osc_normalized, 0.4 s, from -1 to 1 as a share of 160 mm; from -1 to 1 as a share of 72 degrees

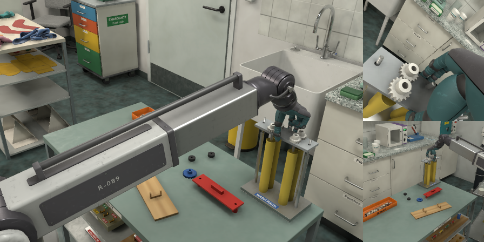R 832 158 251, -1 0 -100, 97 26 -1, 53, tips 15 12 122, 24 79 123, 6 80 123, -8 29 64, -17 31 56. Base. Camera 147 -568 818, 37 79 -49, 91 -41 2

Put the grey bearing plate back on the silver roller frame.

[-0.005, 0.000, -0.060, 0.000, 0.000, 0.000, 0.19, 0.000, 0.000, 0.000, 0.000, 0.000, 0.000, 0.000, 0.000, 0.000, 0.000, 0.000, 0.000, 0.000, 0.000, 0.000, 0.000, 0.000, 0.000]
